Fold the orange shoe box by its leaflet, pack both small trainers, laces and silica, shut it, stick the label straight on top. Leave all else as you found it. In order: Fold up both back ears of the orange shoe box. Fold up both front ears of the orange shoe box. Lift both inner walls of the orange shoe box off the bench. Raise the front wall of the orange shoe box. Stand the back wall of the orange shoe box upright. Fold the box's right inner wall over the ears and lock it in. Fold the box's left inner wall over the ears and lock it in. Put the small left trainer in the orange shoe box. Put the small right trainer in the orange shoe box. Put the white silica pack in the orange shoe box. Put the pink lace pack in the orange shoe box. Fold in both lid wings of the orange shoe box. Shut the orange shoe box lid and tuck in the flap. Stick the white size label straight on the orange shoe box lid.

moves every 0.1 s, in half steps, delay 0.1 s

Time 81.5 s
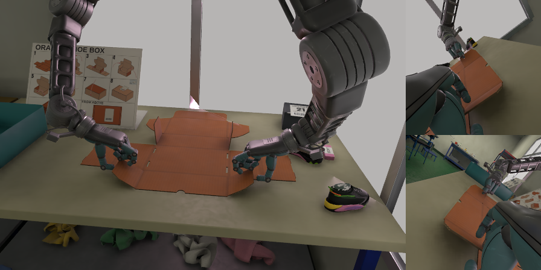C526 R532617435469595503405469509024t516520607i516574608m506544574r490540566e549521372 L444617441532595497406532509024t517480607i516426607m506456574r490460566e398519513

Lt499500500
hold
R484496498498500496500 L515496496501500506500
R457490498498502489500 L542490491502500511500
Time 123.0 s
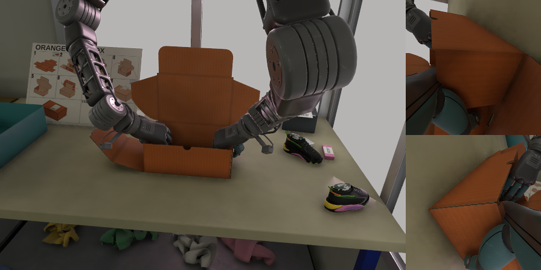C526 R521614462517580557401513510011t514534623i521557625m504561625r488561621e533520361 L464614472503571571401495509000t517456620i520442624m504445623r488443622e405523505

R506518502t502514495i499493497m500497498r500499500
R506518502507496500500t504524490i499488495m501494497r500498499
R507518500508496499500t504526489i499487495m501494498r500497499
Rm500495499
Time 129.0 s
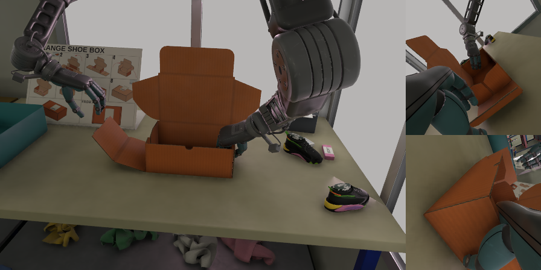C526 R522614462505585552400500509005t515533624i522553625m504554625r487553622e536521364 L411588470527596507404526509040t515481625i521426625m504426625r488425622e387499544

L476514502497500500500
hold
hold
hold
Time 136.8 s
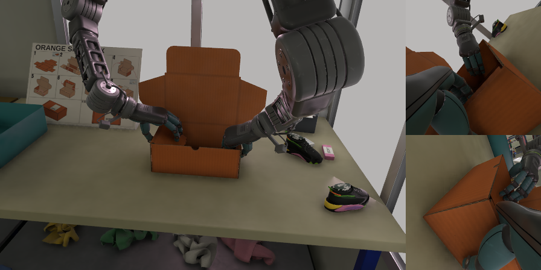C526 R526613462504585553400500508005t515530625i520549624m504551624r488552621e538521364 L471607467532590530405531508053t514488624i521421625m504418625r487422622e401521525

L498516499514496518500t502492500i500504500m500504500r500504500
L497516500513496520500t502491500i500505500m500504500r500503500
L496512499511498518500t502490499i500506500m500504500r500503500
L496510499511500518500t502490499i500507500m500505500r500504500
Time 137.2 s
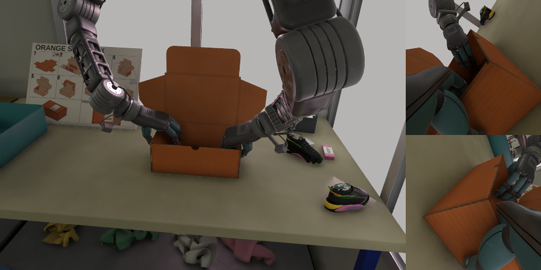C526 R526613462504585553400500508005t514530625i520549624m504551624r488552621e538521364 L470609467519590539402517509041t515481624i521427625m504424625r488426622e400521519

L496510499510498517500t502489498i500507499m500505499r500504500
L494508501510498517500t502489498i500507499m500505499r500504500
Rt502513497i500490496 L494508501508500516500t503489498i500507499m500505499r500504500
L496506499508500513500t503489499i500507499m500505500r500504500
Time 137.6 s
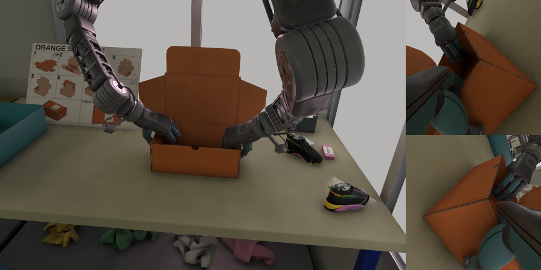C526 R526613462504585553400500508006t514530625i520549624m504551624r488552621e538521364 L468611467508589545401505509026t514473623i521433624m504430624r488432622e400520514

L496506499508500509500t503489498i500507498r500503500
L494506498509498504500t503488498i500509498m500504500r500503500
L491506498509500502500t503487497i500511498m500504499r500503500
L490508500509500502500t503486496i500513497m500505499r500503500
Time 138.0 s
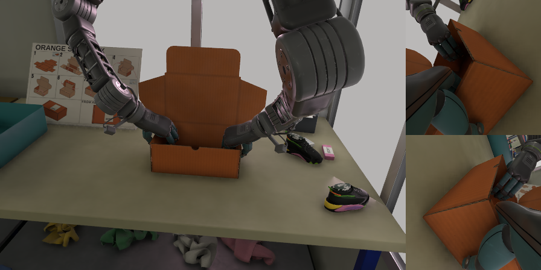C526 R526613462504585553400499508005t515530625i520549624m504551624r488552621e538521364 L468611467505586550400501509021t514470623i521433625m504434624r488436622e400520511

L490508500507500500500t503485495i500515496m500506498r500503500
Lt503484495i500516495
Ri500492496 Lt504483494m500506498r500505498
Lt504482494i499517495
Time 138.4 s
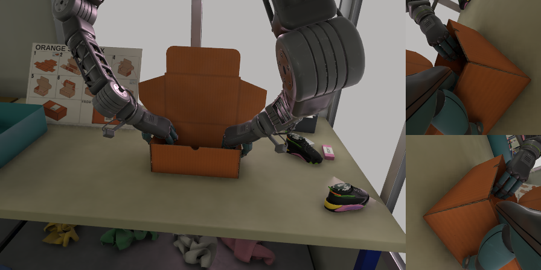C526 R526613462504585553400499508005t515530625i520550624m504551624r488552621e538521364 L468611467506585553400501509020t514469623i521434625m504435624r487438622e401521510

Lt504481494
Rt501512497i499490496 Lt504480493i499518495m501506498
Lt505478493
hold
L490502503t505476491i500519493m500507497
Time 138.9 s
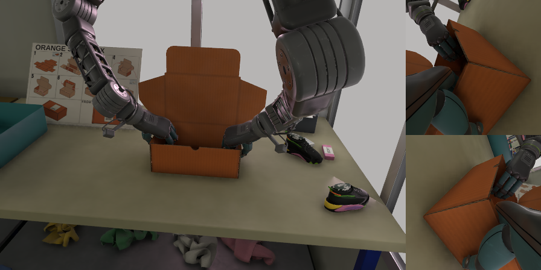C526 R526613462504585553400500508005t515530625i520550625m504551624r488552621e538521364 L468611467506585553400501509019t514469623i520434625m504436624r487439622e401521510

L488500503
L488496503
R500500500 L489494502
Ri500491496 L494494501t504478492i500519494m501508498r501504499
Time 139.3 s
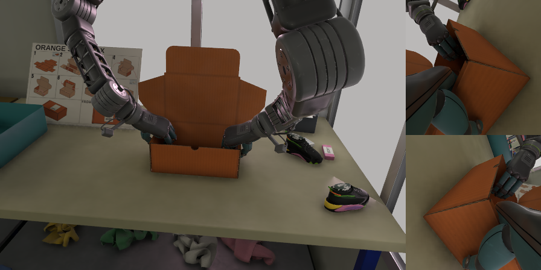C526 R525613462504585553400499508005t515531625i520550625m504551624r488552621e538521364 L466610467505585552400500509013t515466622i520438624m504438623r487439621e400520511

hold
L497498500
Lt503483494i500513496m500506498r500503499
Lt503489496i500509497m500504499
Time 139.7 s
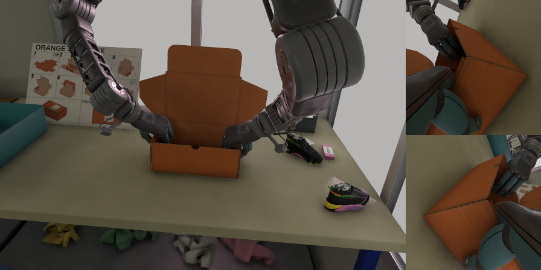C526 R526613462504585553400499508005t515530625i522550625m504551624r488552621e538521364 L466610467505585553400500509004t515462622i520443623m505442623r488442621e399520511

Lt503486495i500511496
Lt503483493i499513495m500505498r500503499
Lt503480491i499514494m500506497r500504499
Lt503480492
L500506500t503483494i500512496m500506498
L500518500500500503500t503487496i500510497m500505499
L502526501t503489497i499509497m500504499
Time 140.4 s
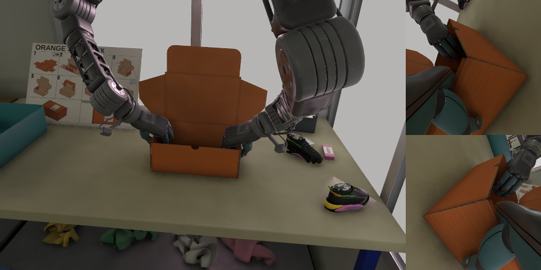C526 R526613462504585553400499508005t515530625i522550625m504551624r488552621e538521364 L466611467505585553400500509004t515463623i521444624m504443624r487443621e400520511

Ri498490495m500499500 L502532501499500504500t503490497i499508497m500503499r501502499
L500540503499500504500t503489496i500506498m500501500r501500500
L500542503501500506500t503489496i500505499r500499501
L499538504t504489497i500504499
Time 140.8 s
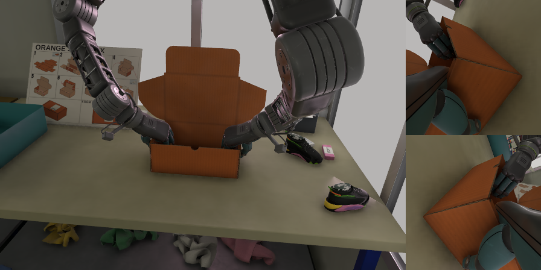C526 R526613462504585553400500508005t515530625i520550624m504551624r488552621e538521364 L466614466502586552400498508005t511465623i521445624m504444624r488443621e402521509

L501534506t505490497
Lr500501500
L498532509i500503499
Lt504494499i500501499
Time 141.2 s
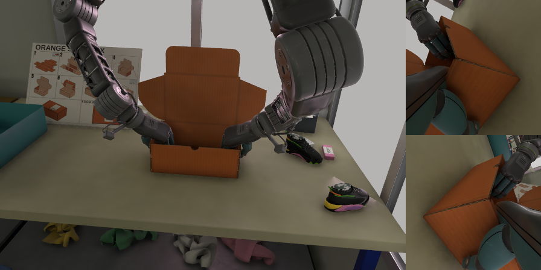C526 R525613462504585553400500508005t515530625i520549624m504551624r488552621e538521364 L466615466502588548400497509006t509466623i520445624m504444624r488443621e402521510

Lt500499500i500499500r500499500
Lt500502500i500498500m500497500r500497500
Lt501503499i500496500m500495500r500495500
Lm500496500
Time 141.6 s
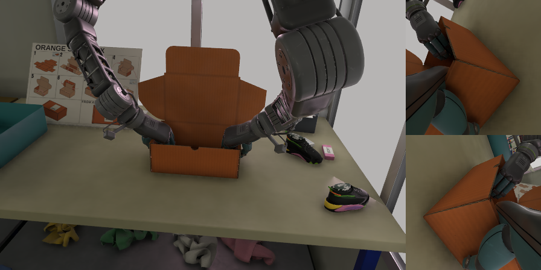C526 R526613462504585553400500508005t514530625i520550624m504551624r488552621e538521364 L467616465502588547400497509012t508469623i520443624m504442624r488441621e402522510

Lt501500500
Lt501499500
hold
Lt501499500
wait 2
R502496501t501506498i500495498 L493504512t504514501i500484501m500486501r500487500
R502494501t500499500i500499500m500499500 L493484512t506510501i500489501m500490501r500490500
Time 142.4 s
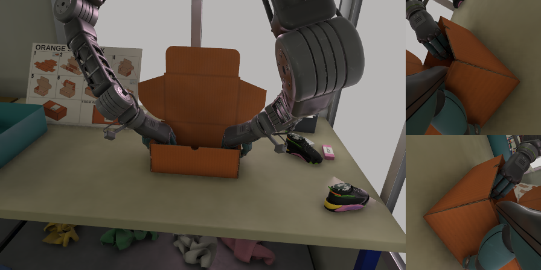C526 R526613462504585553400499508005t514530625i520550624m504551624r488552621e538521364 L467616465502588547400497509016t509471623i520440624m504439624r488438621e401521510

Rt500498500i500502500m500502500r500502500 L494484511t505514501i500484501m500485501r500486500
Rt500496500i500504500m500504500r500505500 Lt502507501r500491500
Rt500492499i500513500m500514500r500508500 Lm500493500r500493500
R500500497t501482499i500523500m500519500r500519501 Lt500501500
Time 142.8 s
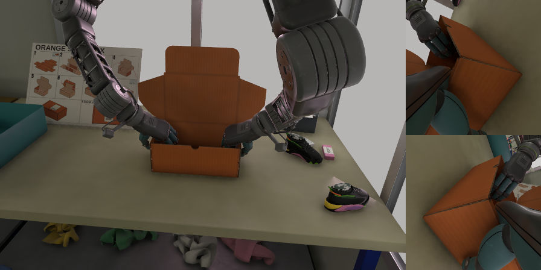C526 R526612462504585553400500508013t514527625i520554625m504555625r488556621e538521364 L466613467501585552400496509049t515486624i521422625m504422625r488422621e401521510

R498500499t501487500i500518501m500522501r500522501 Lm500499500
Rt500494500i501515501 L500500500
Rr500508500
hold
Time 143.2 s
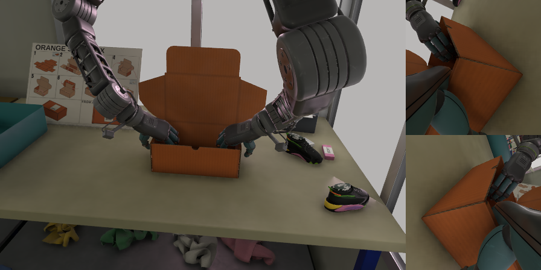C526 R526612462504585553400500508050t515513625i520577626m504578625r488578622e538521364 L466613467502585553400496509050t515486624i521421625m504420625r488420621e401521510

hold
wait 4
R501498498 L500496497
R504478488 L499478484500500497500
R508454479 L496456472498500493500
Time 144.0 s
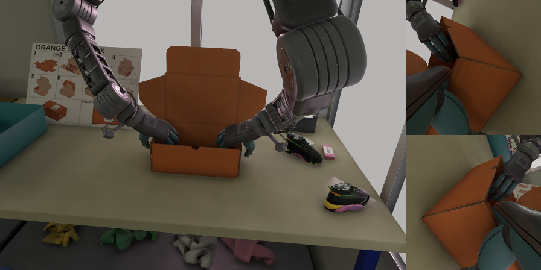C526 R526612462504585553400500508051t515513625i521579626m504579626r488580622e538520363 L466612467502585553400496509050t515486624i521421625m504420625r488420621e400520509

R509440474492500501500 L497442468490500493500
R508438479484498505500 L495438476485500494500
R507438490477498508500 L494438488478500493500
R508438493473498510500 L492438491472500491500
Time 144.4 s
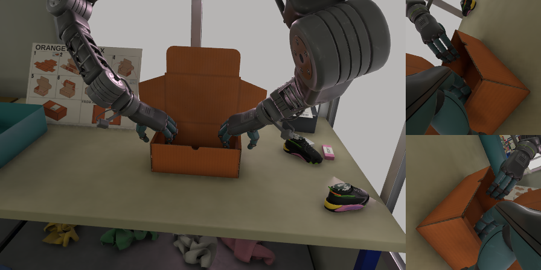C526 R527600457502589546400498508051t515513625i521579626m504579626r488580622e543513358 L465601461506588546400502509050t515486624i521421625m504420625r488420621e395516512

R505440494469500512500 L493438492469502492500
R511444496469506512500t500496500i500505500m500505500r500505500 L491436496470504493500
R540464500474532505500t500494500i500507500m500507500r500507500 L477432498486510495500
R572486506478562493500t500496500i500504500m500504500r500504500 L460426503508518496500
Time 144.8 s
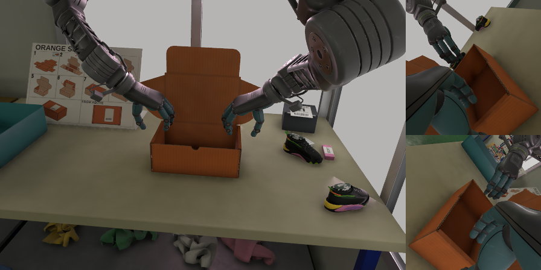C526 R529588455496596527401492512056t515511625i521582626m504582626r488583622e548512359 L464588459511596527401508510050t515486624i521421625m504420625r488420621e389510523

R588500508480580487500t500494500i500506500m500506500r500506500 L454426506521524495500e479466539
R592502513482584487500t500494500i500506500m500506500r500506500 L457430511522526494500t500503500i500497500m500497500r500497500e492478548
R593504516484584488500 L466442519519526494500e497484555
R590506517487584490500 L475452524518526496500t500503500i500496500m500497500r500497500e497480555
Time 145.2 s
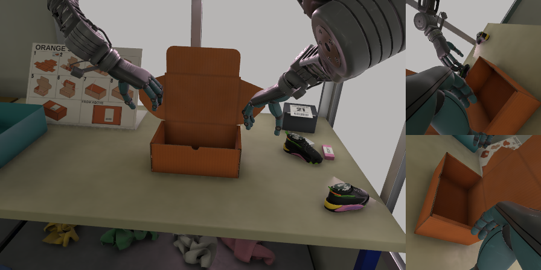C526 R548588456513598511421504562071t515504625i521590626m504590626r488590622e547509356 L456573461519591536404510527053t515487624i521419625m504419625r488418621e387504532

R581506518492584494500 L483464530516528495500t500502500
R576508521500584497500e456530505 L491472536514530495500t500503500i500498500m500498500r500498500
R571512525507582500500e443542510 L496480539512530494500
R561514528515582504500 L499480539512530494500t500503500i500498500m500497500r500498500
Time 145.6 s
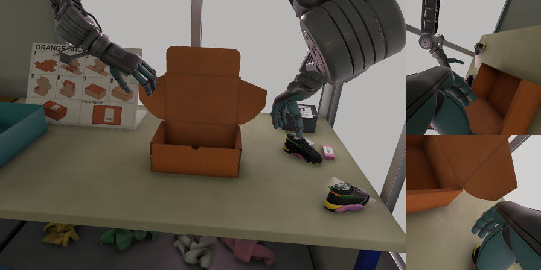C526 R565589459518598497468509594073t515503625i521591626m504591625r488591622e539514357 L453566468530587540412509547059t515490624i521416625m504416625r488416621e387500545

R556514529522582504500 L499480539512530494500r500498500
R553514532526584505500 L500480540512530494500t500502500i500497500m500498500r500498500
R552516531526582505500 L497480540512530494500
R552516531528582503500e362568589 L497480540512530494500
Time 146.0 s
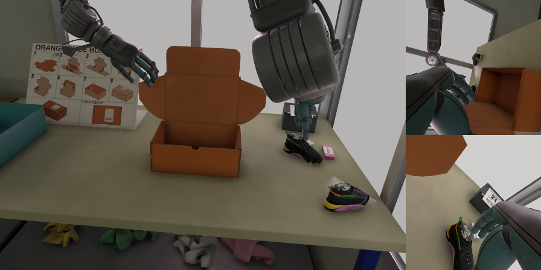C526 R576592465514599503525494597073t515503625i521591626m504591625r488591622e521525365 L454561476542582539424508565064t515493624i521414625m504414625r487413621e390494558

R550516530528582503500e355562619 L499480542512528494500
R544518528526578505500e380546622 L499480539512528494500
R529512519516552502500e434524583 L499486524508518496500
R514504508506522499500 L501496508
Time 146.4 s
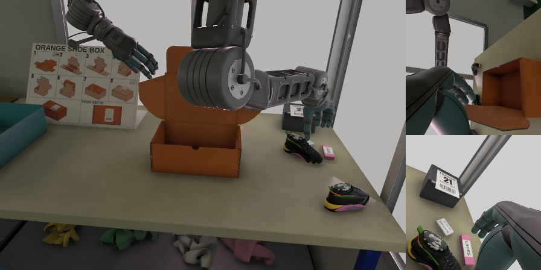C526 R586595471515598513571480567073t515503625i521591626m504591625r488591622e499535385 L454557484553577536439505579065t515493624i521413625m504413625r487413621e394487569

R503500500
hold
hold
hold
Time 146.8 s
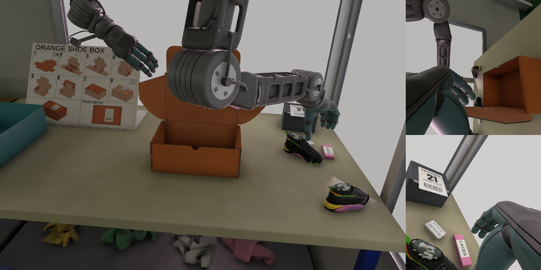C526 R587595471516598513574479564073t515503625i521591626m504591625r488591622e498535386 L454557484554577535440505580065t515493624i521413625m504413625r487413621e395487569

hold
L501500498
hold
hold
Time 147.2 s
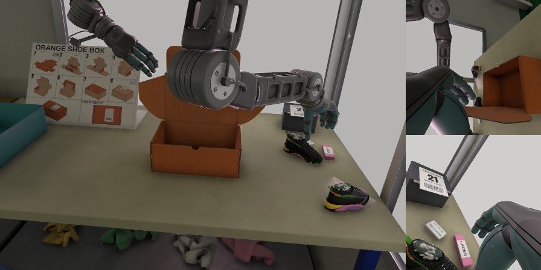C526 R587595471516598513574479564073t515503625i521591626m504591625r488591622e498535387 L454557484554577535440505580065t515493624i521413625m504413625r487413621e394487569

hold
R484528511500498500500e511500496
R473558520502496501500e514502501
R470572520502494501500e519504501
R477564518500496500500e517504507
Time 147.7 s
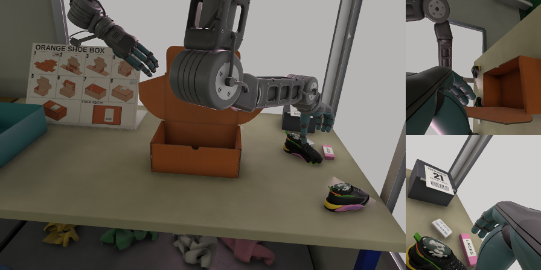C526 R583603474515598514573479565073t515503625i521591626m504591625r488591622e501535387 L454557484554577535440505580065t515493624i521413625m504413625r487413621e394487569

R486554509e512506511
R494546505e506506515
R497528500e503504510
R501510498e502500504
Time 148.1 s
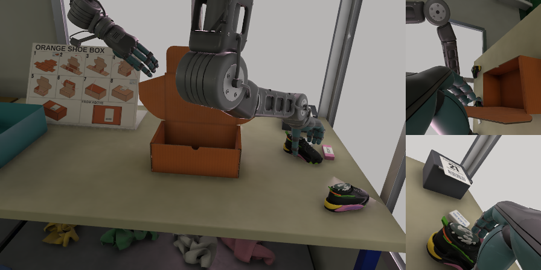C526 R581613476515598514572479566073t515503625i521591626m504591625r488591622e502536389 L454557484554577536440505580065t515493624i521413625m504413625r487413621e394487569

hold
Rt500504500i500497500m500495500r500495500
hold
Ri500497500m500495500r500495500
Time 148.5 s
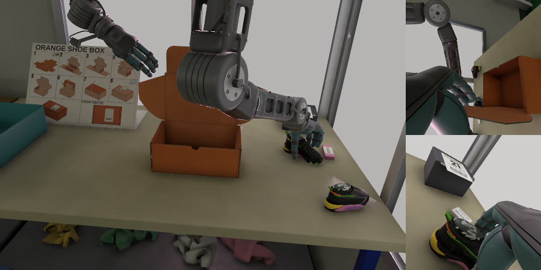C526 R581614475515598514572479566069t515505625i521589626m504588626r488588622e502536389 L454557484554577536440505580065t515493624i521413625m504413625r487413621e394487569

Rt500503500i500497500m500495500r500495500
Rt500503500i500497500m500495500r500495500
Rt500503500i500497500m500495500r500495500
Rt500503500i500497500m500495500r500495500
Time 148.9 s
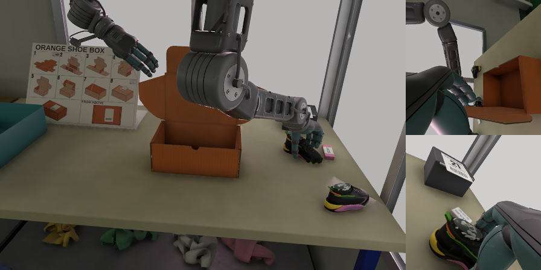C526 R581614475515598514572479566060t515508625i521585626m504582626r488582622e502536389 L454557484554577536440505580065t515493624i521413625m504413625r487413621e394487569

Rt500504500i500497500m500495500r499495500
Rt500504500i500496500m500495500r499495500
Rt500504500i500496500m500494500r500495500
Rt500504500i500495500m500494500r500495500
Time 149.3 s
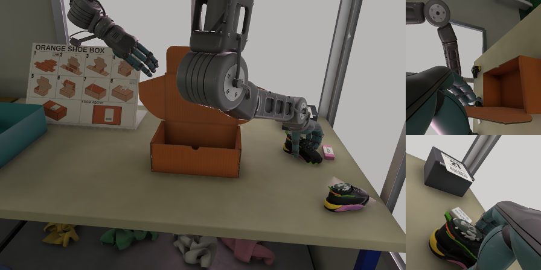C526 R581614475515598514572479566051t515513625i521581626m504576626r487576622e502536389 L454557484554577536440505580065t515493624i521413625m504413625r487413621e394487569

Rt500504500i500495500m500500499r500495500
Rt500505500i500495500r500495500
Rt500500499i500494500m500502500r500495500
Rt500499500i500494500r500499500
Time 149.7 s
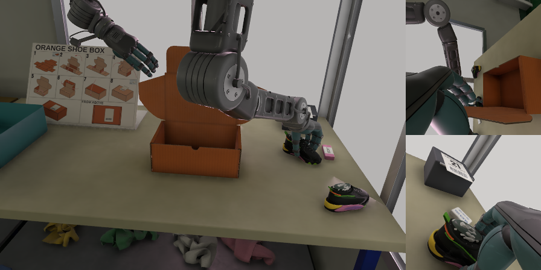C526 R581614475515598514572479566043t515517625i521575626m504574625r487570622e502536389 L454557484554577535440505580065t515493624i521413625m504413625r487413621e394487569

Ri500493500
Rt500502500i500498500r500499500
Rt501514498i500494498m500497499
Rt502525495i500489497m500494498r500497499
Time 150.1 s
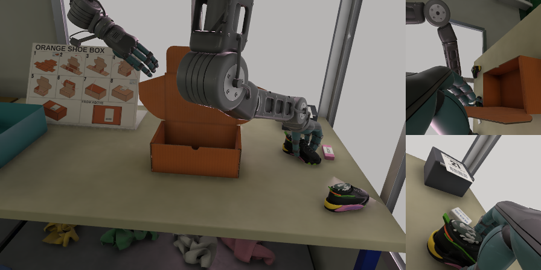C526 R581614475515598514572479566043t515515625i521570626m504575625r487569622e502536389 L454557484554577536440505580065t515493624i521413625m504413625r487413621e394487569

Rt503530492i500484495m500492498r501495499
Rt502528493i500483495
Rt502528492i499480494m500493498
Ri499481495r500495498
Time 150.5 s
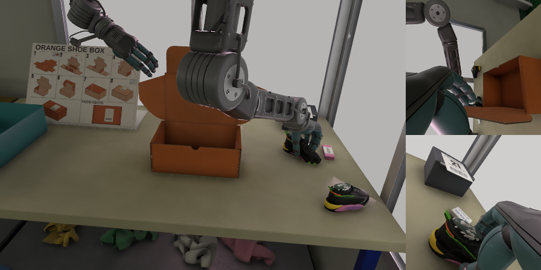C526 R581614475515598514572479566034t516521624i521570625m504570624r488568622e502536389 L454557484554577536440505580065t515493624i521413625m504413625r487413621e394487569

Rt501526493r500494498
Rr500495499
hold
hold
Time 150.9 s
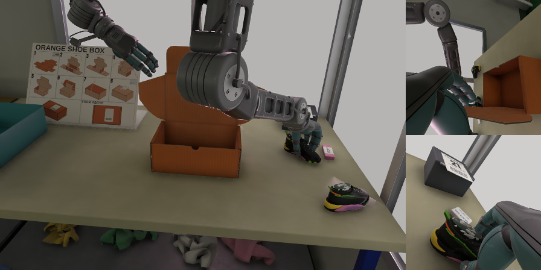C526 R581614475515598514572479566029t516524624i520567625m504568624r488565621e502536389 L454557484554577536440505580065t515493624i521413625m504413625r487413621e394487569

hold
R502498501t501525492i500481494m500493499r500496499
hold
hold
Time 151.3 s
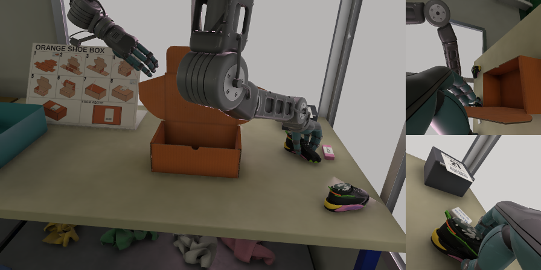C526 R581614476515598514572479566025t516526624i521565625m504565624r487564621e503536389 L454557484554577536440505580065t515493624i521413625m504413625r487413621e394487569

hold
R497462498499498502500t501525492i499484495r501496499
R492426491498494503500
R471410469488480509500
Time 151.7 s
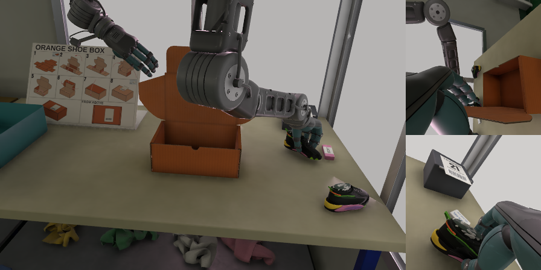C526 R581606475514598514571480567023t515526624i520564625m504565624r488563621e503535385 L454557484554577535440505580065t515493624i521413625m504413625r487413621e394487569

R443422446479466515500
R418430432476456519500e560440382
R400442436479454519500e551434394
R384456454488458513500
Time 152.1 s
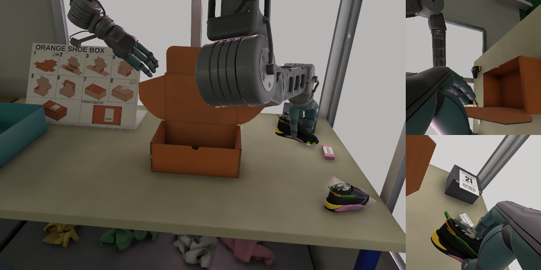C526 R565592463502600501552498586023t515526624i520564625m504565624r488563621e512524363 L454557484554577535440505580065t515493624i521413625m504413625r487413621e394487569

R372470475498464506500
R360480494509470502500
R354488506517474497500
R352492512521476495500
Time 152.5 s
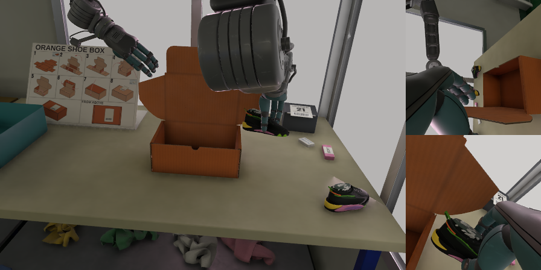C526 R538587461500600505531495595023t515526624i520564625m504565624r488563621e507515352 L454557484554577535440505580065t515493624i521413625m504413625r487413621e394487569

R353492513521478495500
R353492513521478495500
R358494514521478495500
R369510515520480497500
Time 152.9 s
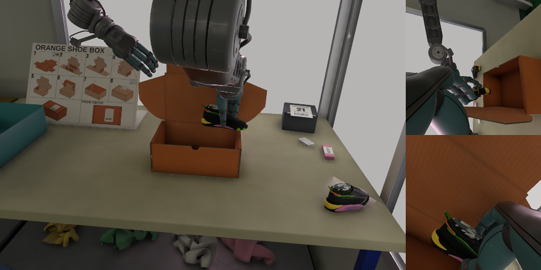C526 R509586465503598520516480597023t515526624i520564625m504565624r488563621e493508350 L454557484554577536440505580065t515493624i521413625m504413625r487413621e394487569

R388528517516484499500
R420558518508490499500
R449580519504494498500
R471588519
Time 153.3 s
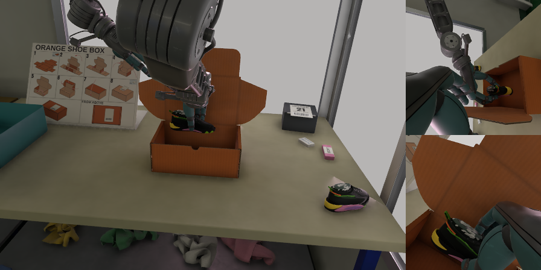C526 R491596469502596527508473596023t515526624i520564625m504565624r488563621e485511355 L454557484554577536440505580065t515493624i521413625m504413625r487413621e394487569

R483582513
R492570504
R499556502t500519494i500487496m501497499r500497499
R503534500t500506499i500496499m500499500r500499500
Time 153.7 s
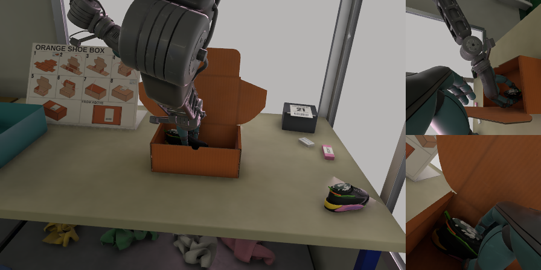C526 R489611471503596527507473596023t515526624i520564625m504565624r488563621e485517362 L454557484554577536440505580065t515493624i521413625m504413625r487413621e394487569

Rt500499500i500501500m500501500r500501500
Rt500497500i500503500m499503500r500503500
Rt500496500i500505500m500505500r500505500
Rt500491500i500513500m500511501r500514500
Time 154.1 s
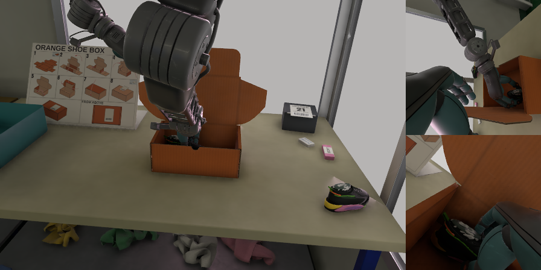C526 R489612471502596527507473596031t515522624i521568625m504568624r488566621e486518363 L454557484554577536440505580065t515493624i521413625m504413625r487413621e394487569

Ri500510500r500511500
Rt500496500r500508500
hold
Rm500502500
